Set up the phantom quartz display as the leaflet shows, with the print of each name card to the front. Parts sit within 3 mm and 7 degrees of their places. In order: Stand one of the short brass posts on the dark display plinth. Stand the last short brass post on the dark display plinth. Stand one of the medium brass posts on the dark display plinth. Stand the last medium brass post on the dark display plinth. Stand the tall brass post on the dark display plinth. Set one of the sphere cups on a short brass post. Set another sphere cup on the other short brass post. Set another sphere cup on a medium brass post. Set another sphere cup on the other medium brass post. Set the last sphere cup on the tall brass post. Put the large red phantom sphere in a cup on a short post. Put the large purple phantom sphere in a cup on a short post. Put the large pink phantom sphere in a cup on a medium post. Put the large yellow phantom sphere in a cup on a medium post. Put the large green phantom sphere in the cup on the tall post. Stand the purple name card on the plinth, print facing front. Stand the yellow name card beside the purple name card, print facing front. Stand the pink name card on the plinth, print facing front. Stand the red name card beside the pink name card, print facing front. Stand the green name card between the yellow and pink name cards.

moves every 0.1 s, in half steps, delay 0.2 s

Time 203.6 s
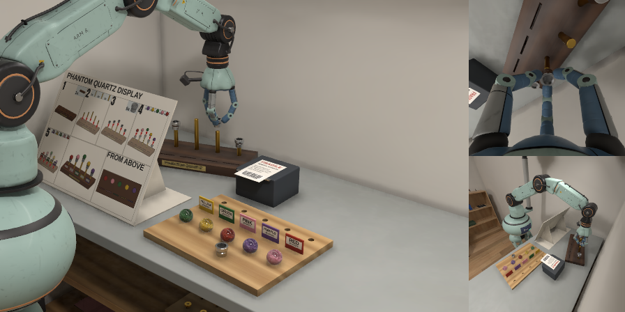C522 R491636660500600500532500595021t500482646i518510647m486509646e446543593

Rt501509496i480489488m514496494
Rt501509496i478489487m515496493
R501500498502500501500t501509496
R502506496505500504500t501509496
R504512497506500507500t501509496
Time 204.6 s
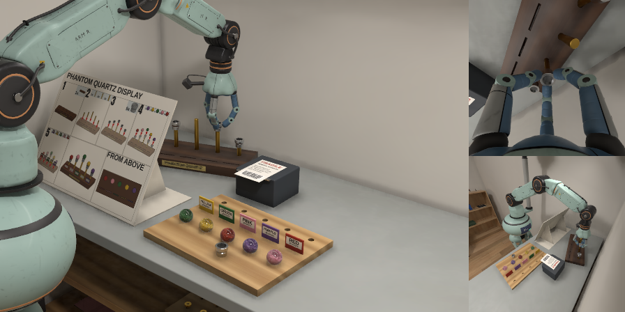C522 R491639659496600503532498595021t500482645i517510646m485509646e447544592

R502512501t501509496
Rt501509496
Rt501509496m516497493
Rt501509496i478488487
Rt501509496
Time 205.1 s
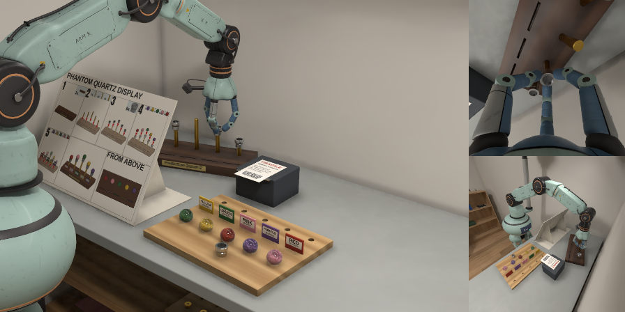C522 R491642659496600503532498595020t500482645i517510646m485509646e448545593

Rt501507497i483491491m512497495
Rt500502499i494497497m504499498
Rt500499500i501500500m499501500
Rt500497500i502501500m497502500
Rt500495500i504502500m496503500
Rt500489500i508505499m490506500
Rt500491501i506504500m492504501
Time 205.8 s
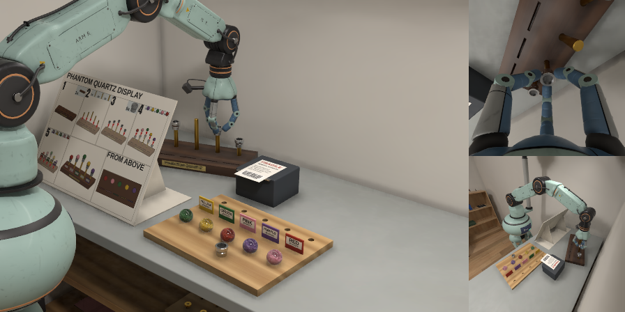C522 R491642659496600503532498595025t500480646i520511647m484510646e448545593

Rt500495501
hold
hold
R497498501
R497494501
R499490502
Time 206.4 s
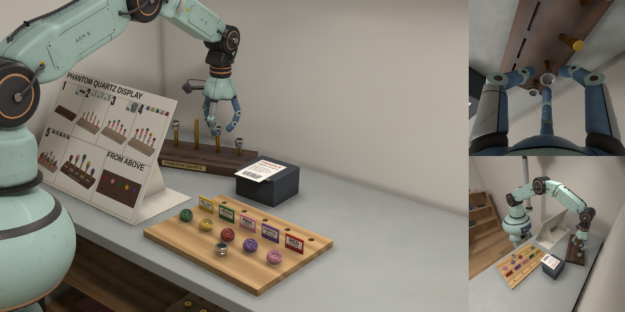C522 R491642659496600503532498595043t500470647i526515646m475515647e448545593

R501480498
R502472490
R507474468
R511484443500502500500
R518494420500504500500
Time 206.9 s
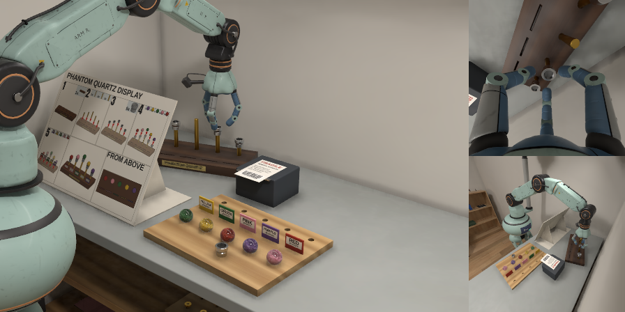C522 R492637658496600503532498595043t500471647i526515646m475515647e447542592

R521500406498504499500
R522502398498504499500
R524504394498506499500
R522504398498506499500
R522504398497506501500
